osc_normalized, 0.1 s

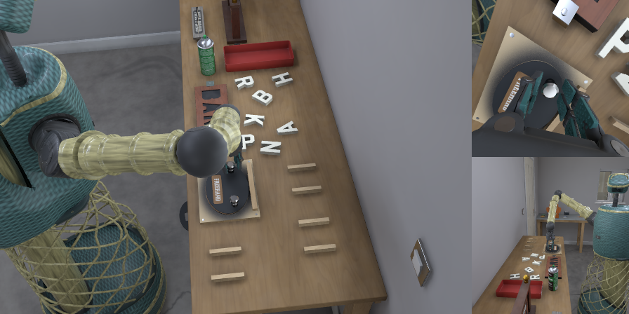R 552 -308 62, 0 1 -100, 98 -21 0, 39. Camera 7 -1323 1470, 31 56 -77, 85 -53 -4

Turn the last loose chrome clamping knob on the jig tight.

[0.000, 0.000, 0.000, 0.001, -0.001, 0.305, 0.30]
